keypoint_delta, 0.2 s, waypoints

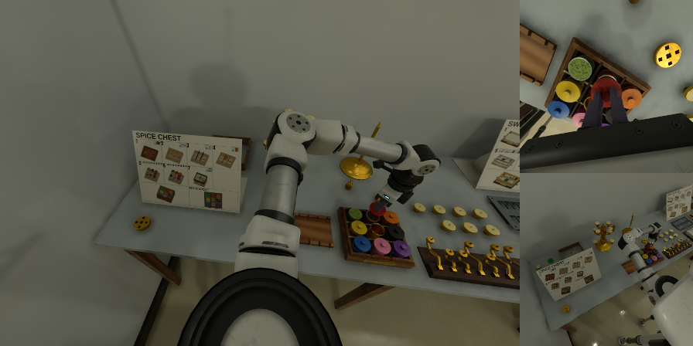R 417 575 361, 0 100 0, 79 0 61, 14. Base. Head 0 48. Camera 696, 0 74 67, 100 0 0

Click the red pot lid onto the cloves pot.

R501520498511499508489499491 E501501
